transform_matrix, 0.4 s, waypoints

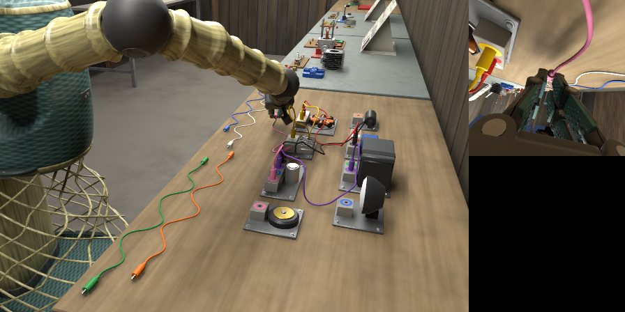R 770 107 58, -6 81 -59, -100 -8 -2, 12. Base. Camera 755 -1140 501, -8 89 -44, 100 10 0
matrix: 0.061 -0.997 -0.057 0.770 -0.587 -0.082 0.805 0.107 -0.807 -0.015 -0.590 0.058; gripper: 0.012
base: 0.000 0.000 0.000

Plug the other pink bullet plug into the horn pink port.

matrix: 0.271 -0.961 -0.060 0.760 -0.703 -0.240 0.670 0.039 -0.658 -0.140 -0.740 0.134; gripper: 0.000
